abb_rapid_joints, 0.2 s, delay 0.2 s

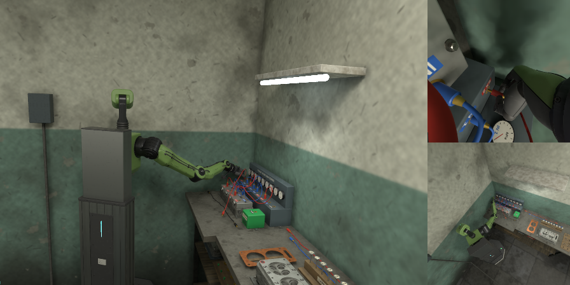R joints 40 40 50 -35 -48, 634 -674 935, 11 -91 -41, 98 17 -11, 0, tips 17 39 106, 18 61 108, 7 45 63, -10 44 56. Torso joints 666. Base. Camera -1380 -804 1513, 97 19 -16, 20 -98 5
MoveAbsJ [40.0,40.3,50.3,-34.6,-47.6], vmax, fine, tool0;
g_MoveTo 0.0;
Set_thumb [16.9,38.7,106.0];
Set_index [18.0,60.7,108.0];
Set_middle [6.6,44.6,62.7];
Set_ring [-10.0,43.8,55.6];
Set_torso [666.4];
Set_base [0.0,0.0,0.0];

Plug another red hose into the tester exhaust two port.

MoveAbsJ [38.4,40.7,51.7,-33.8,-42.0], vmax, fine, tool0;
Set_thumb [21.5,61.8,87.9];
Set_index [23.1,37.7,91.0];
Set_ring [-10.0,43.8,55.1];
